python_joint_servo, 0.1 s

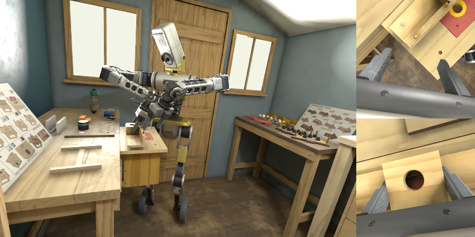R joints 96 24 -112 118 72 -96 157, 383 -142 932, 25 -42 -87, -87 -49 -2, 80. L joints 98 20 -105 71 125 -68 -77, 510 14 1002, -13 -44 -89, -88 47 -10, 80. Torso joints 441. Base. Camera 1260 258 1251, -96 -16 -25, -19 98 10
right.servo_j([1.671, 0.416, -1.962, 2.059, 1.257, -1.676, 2.738])
right.gripper.move(0.080)
left.servo_j([1.706, 0.352, -1.828, 1.236, 2.189, -1.182, -1.347])
left.gripper.move(0.080)
torso.move(0.441)
base.move(0.000, 0.000, 0.000)

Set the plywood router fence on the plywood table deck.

right.servo_j([1.653, 0.412, -1.972, 2.051, 1.238, -1.667, 2.743])
right.gripper.move(0.070)
left.servo_j([1.706, 0.353, -1.828, 1.237, 2.189, -1.181, -1.347])
